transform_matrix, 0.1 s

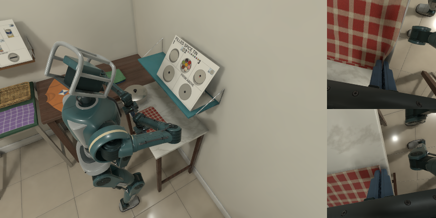R 295 7 15, 13 1 -99, -99 -1 -13, 2. L 296 217 17, 13 0 -99, -99 -2 -13, 3. Base. Camera 47 -676 1084, 34 58 -74, 87 -50 1
right matrix: 0.010 -0.991 0.134 0.295 -1.000 -0.008 0.012 0.007 -0.011 -0.134 -0.991 0.015; gripper: 0.002
left matrix: 0.016 -0.991 0.130 0.296 -1.000 -0.016 -0.001 0.217 0.003 -0.130 -0.991 0.017; gripper: 0.003
base: 0.000 0.000 0.000

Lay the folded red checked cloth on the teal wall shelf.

right matrix: 0.001 -0.990 0.139 0.296 -1.000 -0.001 0.005 0.007 -0.004 -0.139 -0.990 0.029; gripper: 0.000
left matrix: 0.007 -0.990 0.142 0.299 -1.000 -0.008 -0.003 0.216 0.004 -0.142 -0.990 0.030; gripper: 0.000
